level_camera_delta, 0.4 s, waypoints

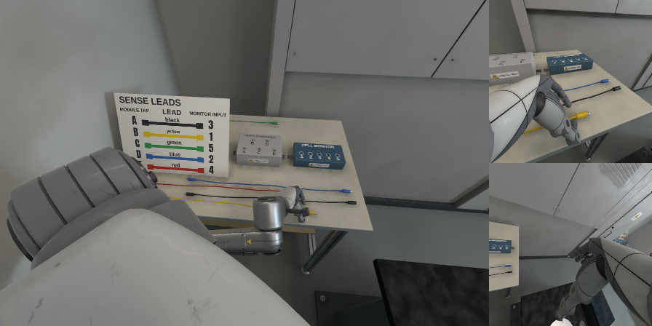R 451 148 162, 0 100 0, 72 0 70, 104, tips 9 -10 133, 25 112 135, 7 113 135, -11 113 131. L 203 676 349, 57 82 -8, -13 0 -99, 17, tips 16 -26 122, 18 -72 124, 6 -47 80, -11 -44 71. Base. Head 46 51. Camera 706, 0 77 63, 100 0 0

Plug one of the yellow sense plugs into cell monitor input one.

R500500500 L512507499500500500488t501493499i500505498m500499499r500500499 B500500500
